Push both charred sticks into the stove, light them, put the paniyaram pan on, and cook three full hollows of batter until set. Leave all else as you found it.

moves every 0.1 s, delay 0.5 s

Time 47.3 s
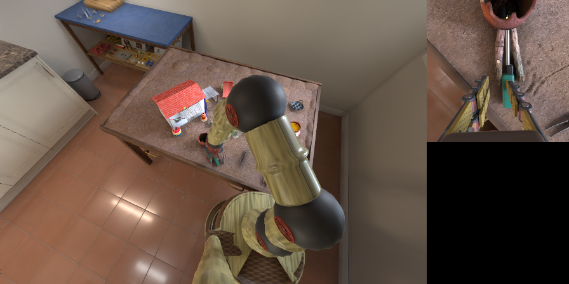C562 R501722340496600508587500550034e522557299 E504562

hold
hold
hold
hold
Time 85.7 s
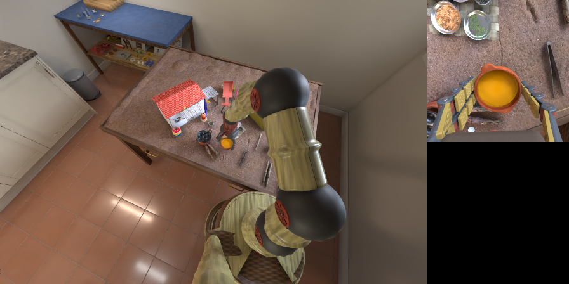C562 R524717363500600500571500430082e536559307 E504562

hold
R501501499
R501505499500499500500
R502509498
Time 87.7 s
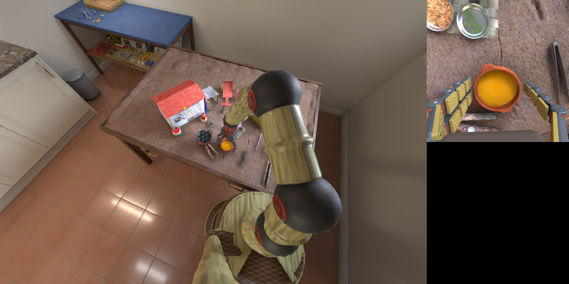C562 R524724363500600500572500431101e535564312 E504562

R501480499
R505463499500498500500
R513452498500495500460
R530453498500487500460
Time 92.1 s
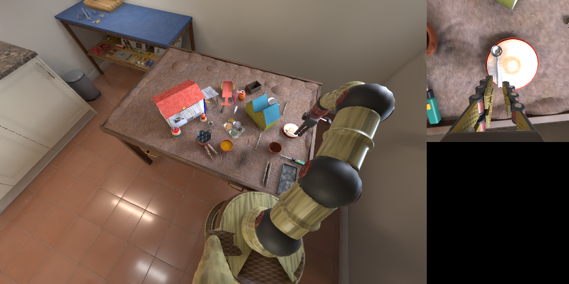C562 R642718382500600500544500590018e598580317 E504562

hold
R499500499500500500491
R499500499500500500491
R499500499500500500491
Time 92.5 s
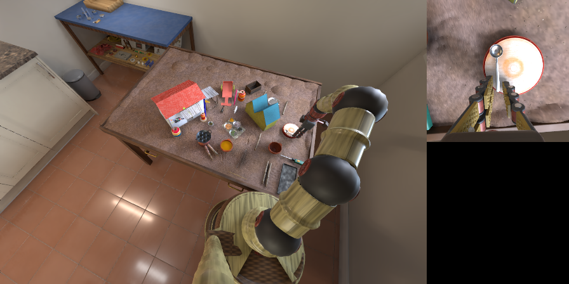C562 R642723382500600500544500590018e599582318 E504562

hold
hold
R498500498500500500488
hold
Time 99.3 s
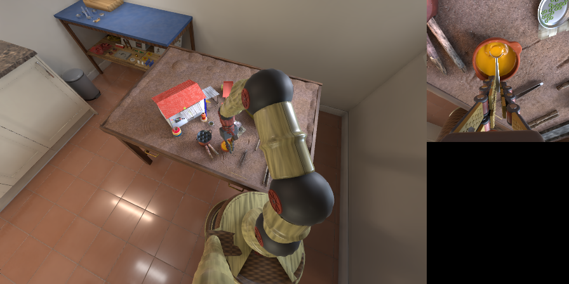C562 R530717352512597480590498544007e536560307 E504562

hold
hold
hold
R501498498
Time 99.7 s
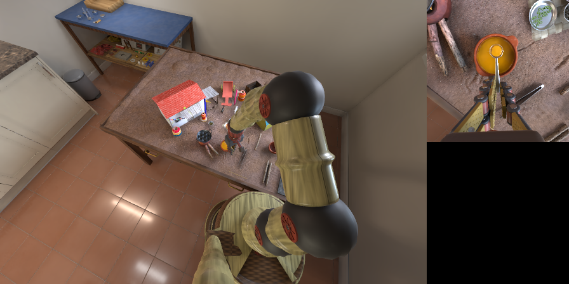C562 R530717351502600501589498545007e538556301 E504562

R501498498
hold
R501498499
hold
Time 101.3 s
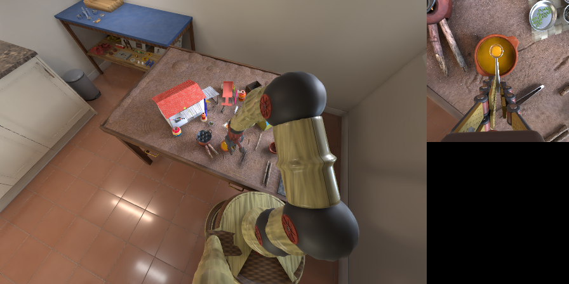C562 R530717351502600501589498545007e539556300 E504562

R500473499
R495467500
R487467500
R476478501499500501500
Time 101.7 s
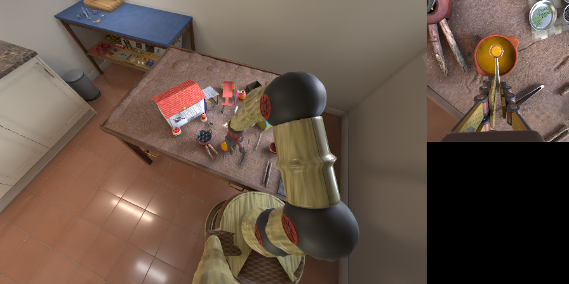C562 R530716351502600501589498545007e539555299 E504562

R467490502
R462498502
R461499502
R462498502500501501500
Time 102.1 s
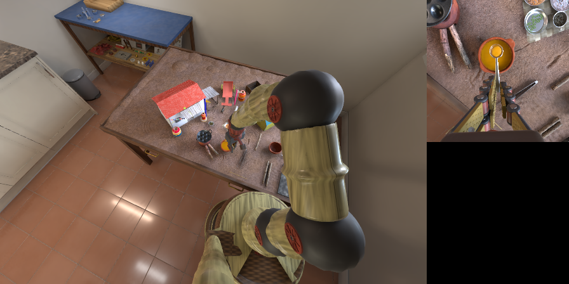C562 R529705351502600501589497545007e539548291 E504562

R462498502
R462498501
R464499501
R470501501
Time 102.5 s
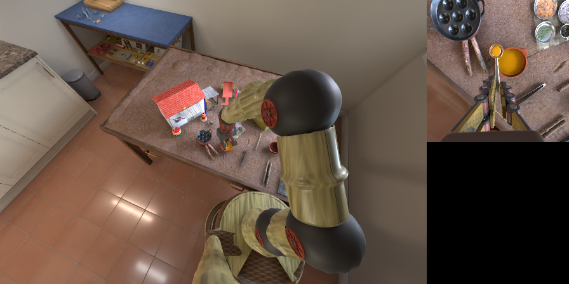C562 R515701352502600500589498545007e533549291 E504562

R478503501
R488507500499500501500
R496509500497500500500
R500507501492500497500
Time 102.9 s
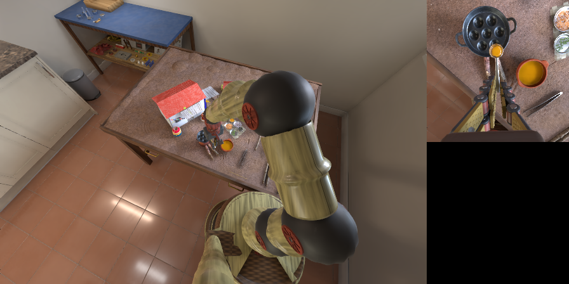C562 R499701353502600500590498544007e526551293 E504562

R500500503486500494500
R499495503483500492500
R498493504482500491500
R498492504482500491500
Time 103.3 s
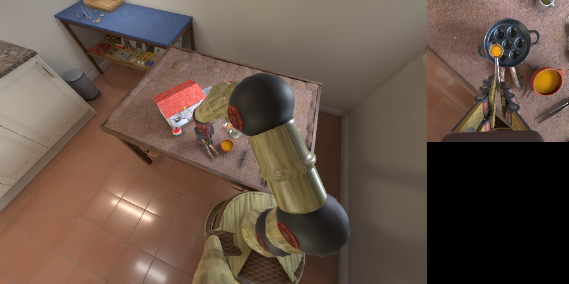C562 R491703354502600499590499544007e522554297 E504562

R498491505482500492500
R498490506483499492500
R498490506483499491500
R498490505482500491500
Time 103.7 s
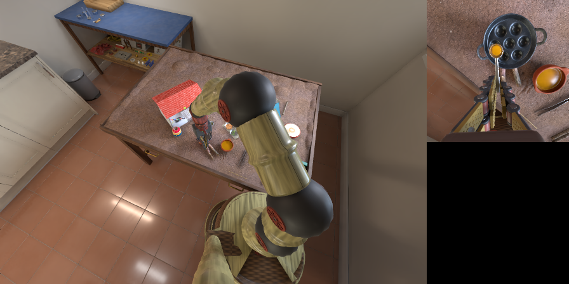C562 R490704355511597479590500544007e516561307 E504562

R498490505483500492500
R499492504487500494500
R500494502491500495500
R501496499495500497500
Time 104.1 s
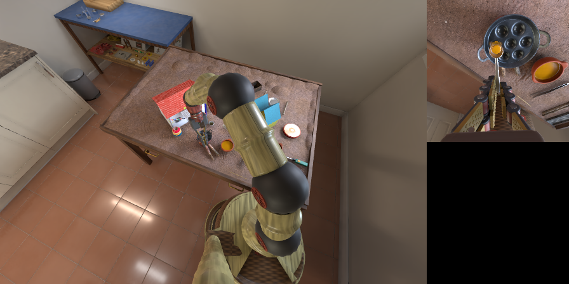C562 R489700358522587456589500545007e510573319 E504562

hold
hold
R501498499
hold
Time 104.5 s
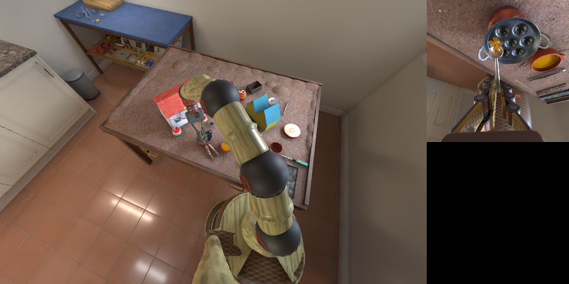C562 R488697360530573439590501545007e507585327 E504562

hold
hold
hold
R501499500
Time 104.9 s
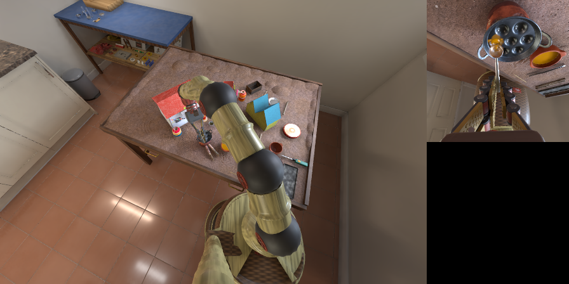C562 R488697360531571436590500545007e506586328 E504562

hold
hold
hold
R501498498
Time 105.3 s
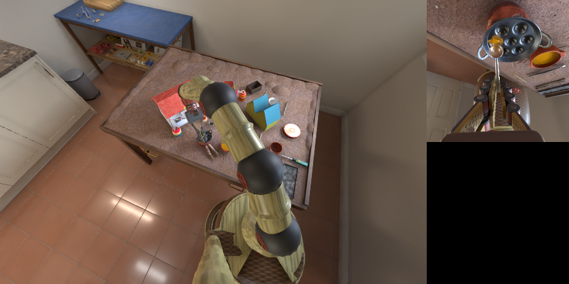C562 R488697360531571436590500545007e506586328 E504562

hold
hold
hold
hold
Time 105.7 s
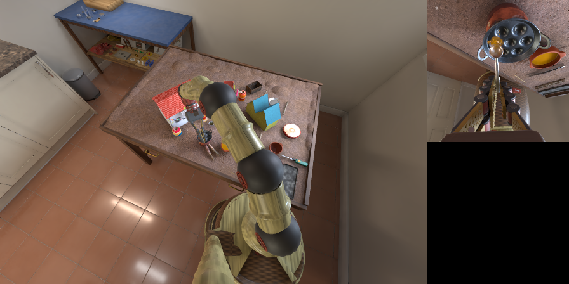C562 R488697360531571436590500545007e506586328 E504562

hold
hold
hold
R502489496505500503500
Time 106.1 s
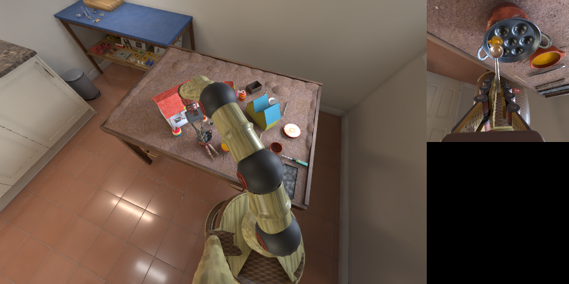C562 R488697360531571436590500545007e506586328 E504562

R505481492509500505500
R515478490513499506500
R528484489512499506500
R541494492510500505500
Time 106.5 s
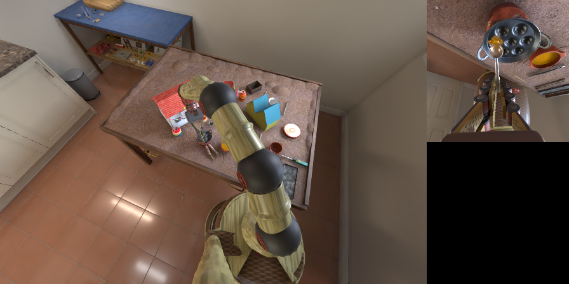C562 R488697360531571436590500545007e506586328 E504562

R550504495507501503500
R554510495505500502500
R554510495505500502500
R553511494506499502500
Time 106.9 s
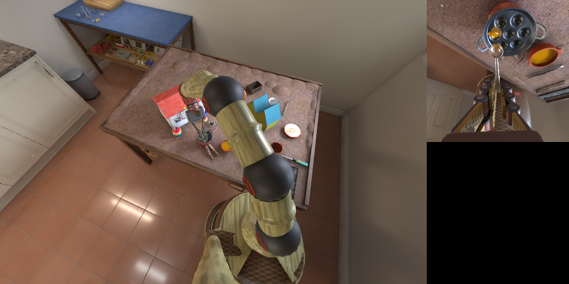C562 R492691357527580447589500545007e513569318 E504562

R550513494506499502500
R534520495
R517528498
R504528500
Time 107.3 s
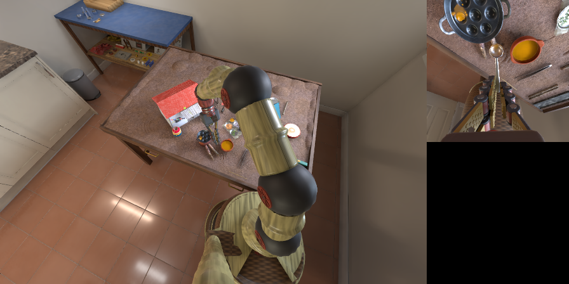C562 R512694355522586455589501545007e525562313 E504562

R500522501
R500517500
R501516499
R501515500
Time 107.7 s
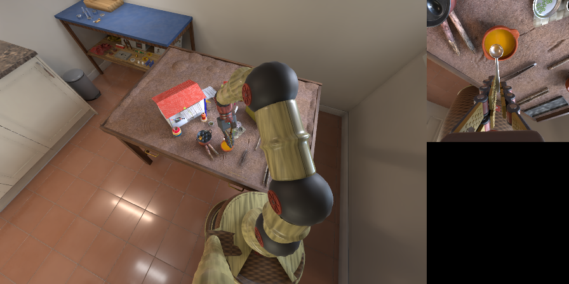C562 R528701354520590460589500545007e531562315 E504562

R500514500
R500509499
R500502499
hold
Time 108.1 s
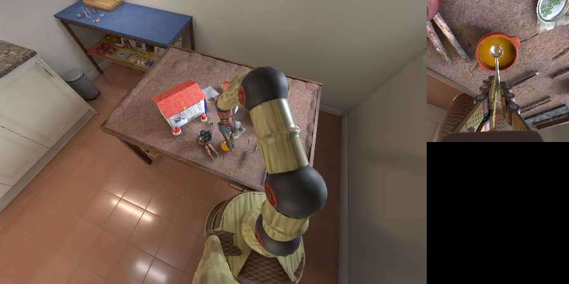C562 R529711354521589460589500545007e531568318 E504562

R501498499502500501500
R502499497506500503500
R503499495512500506500
R504498493520501510500
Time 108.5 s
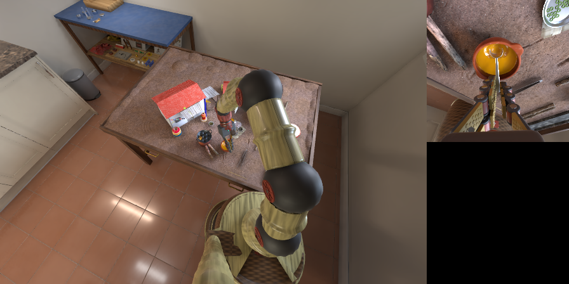C562 R528717354521589460589500545007e530571320 E504562

R505497490524501512500
R505497491522500511500
R504498494517500508500
R502499498509500504500
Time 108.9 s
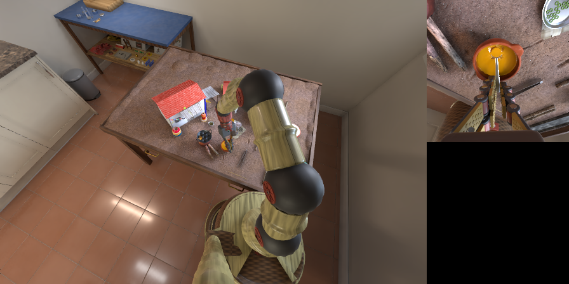C562 R529717353518592465589500545007e532567316 E504562

hold
hold
hold
R501498498
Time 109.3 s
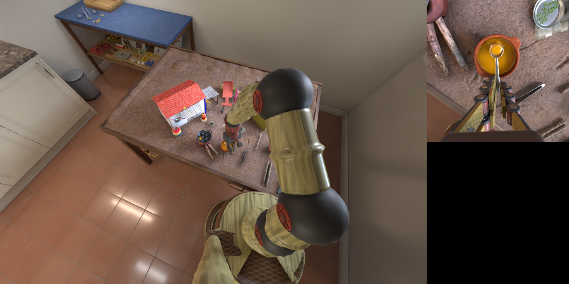C562 R530717351504600495589499545007e538557303 E504562

hold
hold
hold
hold
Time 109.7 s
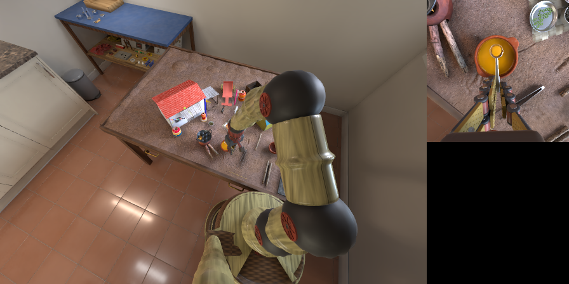C562 R530717351502600500589499545007e539556301 E504562

hold
hold
hold
hold
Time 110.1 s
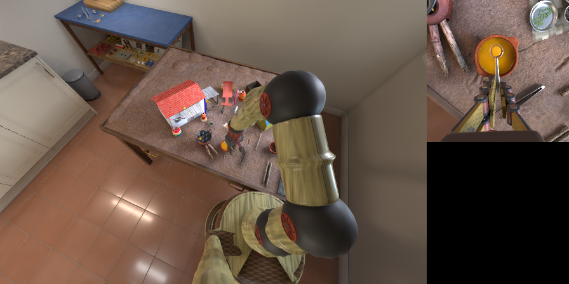C562 R530717351502600500589499545007e539556301 E504562

hold
hold
R501495499
R501489499
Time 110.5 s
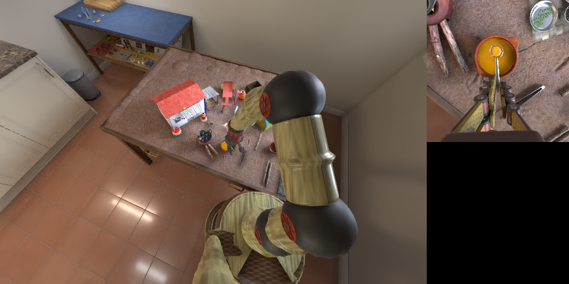C562 R530717351502600500589499545007e539556301 E504562

R501481499
R500474499
R496468501
R490467503
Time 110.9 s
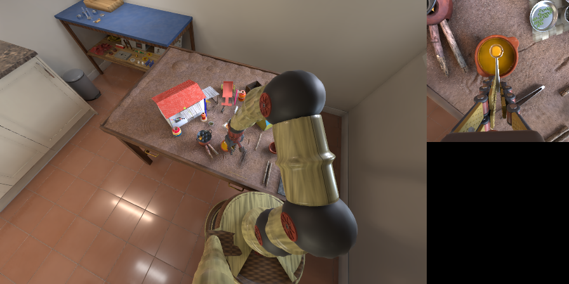C562 R530717351502600500589499545007e539556301 E504562

R480477507
R471489510
R465497512
R464498512
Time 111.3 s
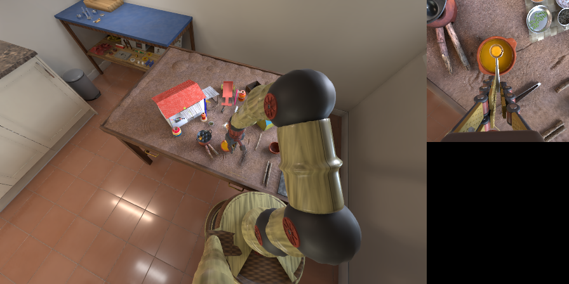C562 R530709351501600500589499545007e540550294 E504562

R465498511
R466498511
R467498510
R469499510
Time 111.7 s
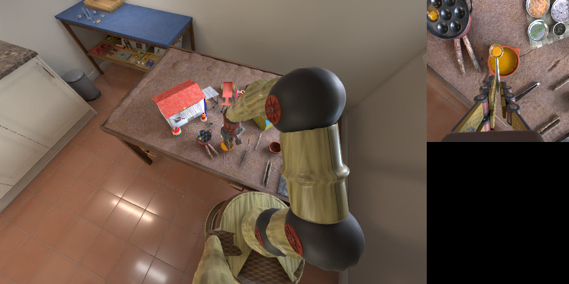C562 R520701355502600500589498545007e535549294 E504562

R476502508
R485505505
R493507502498500500500
R498507501495500499500
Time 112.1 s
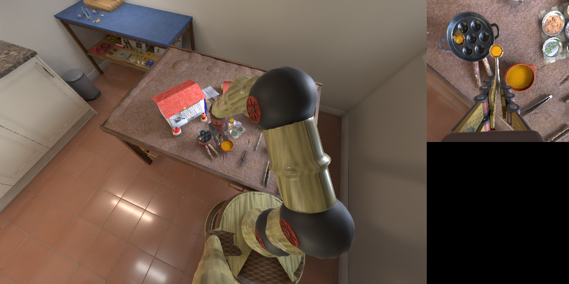C562 R506701360502600500589498545007e528552297 E504562

R500504501490500496500
R500499502486500493500
R499495503484500492500
R498493504483500492500
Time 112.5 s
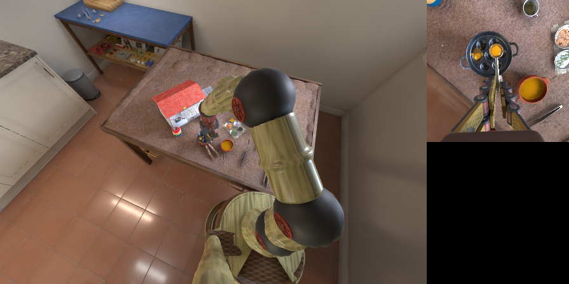C562 R497703363502600499589498545007e524555301 E504562

R498491504483500492500
R498490505483500491500
R498491505483499491500
R498491506483499492500
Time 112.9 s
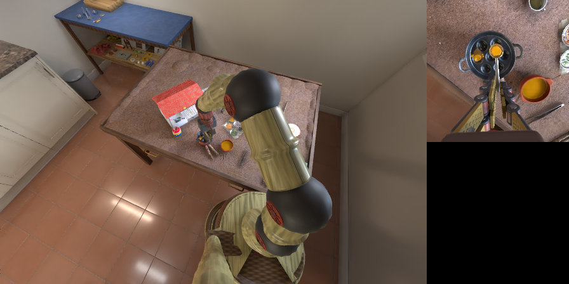C562 R496704364509598484589499545007e520562310 E504562

R498490506483500492500
R499490505484500492500
R499492503487500494500
R500494501491500496500
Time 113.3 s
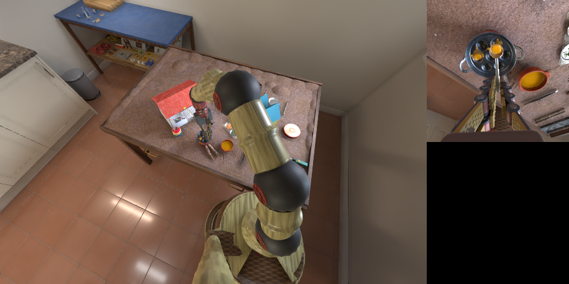C562 R495701366520590461589500545007e514573321 E504562

R501496500495500497500
hold
R501498499500500500500
hold
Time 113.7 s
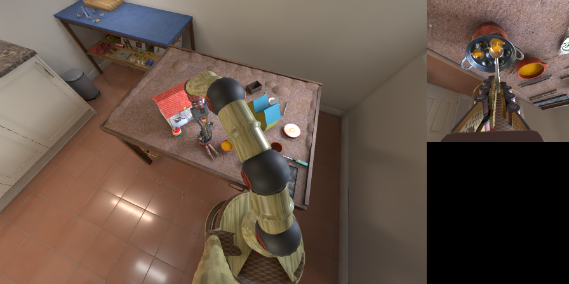C562 R494698369529575441589500545007e510587331 E504562

hold
hold
hold
hold
